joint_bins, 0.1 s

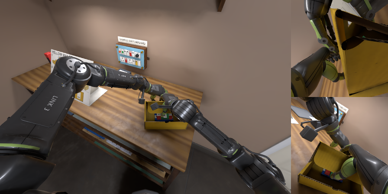R joints 45 20 -56 109 14 -75 56, 526 11 119, 23 22 -95, 95 17 27, 79, tips 15 0 125, 21 94 126, 4 96 125, -12 95 121, -28 92 108. L joints 97 17 -133 65 -2 20 83, 627 32 70, 31 -11 -95, -20 96 -17, 51, tips 17 -14 124, 20 -81 126, 4 -80 125, -12 -81 121, -27 -83 109. Torso joints 452. Base. Head 12 43. Camera 106 17 585, 71 15 -69, 20 -98 0

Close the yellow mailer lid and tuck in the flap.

130 127 130 128 133 124 127 164 128 129 128 128 127 128 128 127 128 128 128 128 128 128 128 128 128 128 128 128 128 128 137 128 128 128 128 128 128 128 128 128 128 128 128 128 128 128 128 128 128 128 128 128
